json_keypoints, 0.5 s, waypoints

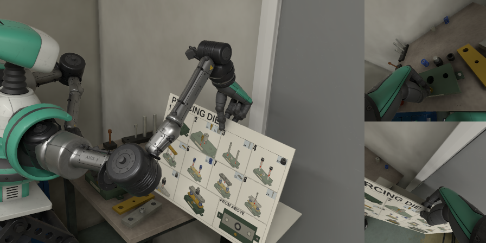R 443 -439 403, -18 -1 -98, 98 2 -18, 0, tips 15 39 124, 24 49 125, 7 52 124, -10 43 56, -22 42 51. L 299 34 49, 1 0 -100, -94 -34 -1, 0, tips 15 -40 124, 17 -51 125, 6 -44 68, -10 -40 61, -21 -40 55. Base. Camera -303 -1242 907, 55 73 -42, 81 -59 4
{"right": {"points": [465.1, -437.7, 521.2, 433.3, -439.2, 405.1, 453.0, -438.8, 401.4], "thumb": [15.1, 38.9, 123.9], "index": [23.6, 49.0, 125.3], "middle": [6.8, 52.1, 124.5], "ring": [-10.2, 42.8, 56.1], "little": [-21.9, 41.8, 50.7]}, "left": {"points": [298.0, 33.3, 168.7, 289.3, 30.4, 48.7, 308.0, 37.3, 48.8], "thumb": [14.6, -39.6, 124.5], "index": [17.0, -50.6, 125.4], "middle": [6.2, -43.6, 68.4], "ring": [-9.6, -40.3, 61.0], "little": [-21.2, -40.4, 54.8]}, "base": [0.0, 0.0, 0.000]}

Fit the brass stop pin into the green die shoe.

{"right": {"points": [464.9, -437.3, 522.7, 433.1, -438.8, 406.6, 452.8, -438.4, 402.9], "thumb": [26.8, 77.8, 100.9], "index": [16.0, 24.6, 111.2], "middle": [4.6, 37.4, 116.5], "ring": [-10.6, 42.3, 55.9], "little": [-21.3, 41.0, 51.4]}, "left": {"points": [295.1, 32.6, 155.1, 285.9, 29.8, 35.1, 304.7, 36.6, 35.1], "thumb": [19.2, -72.8, 107.2], "index": [23.7, -17.7, 106.4], "middle": [6.1, -43.6, 65.2], "ring": [-9.7, -41.7, 57.7], "little": [-21.2, -40.6, 52.7]}}
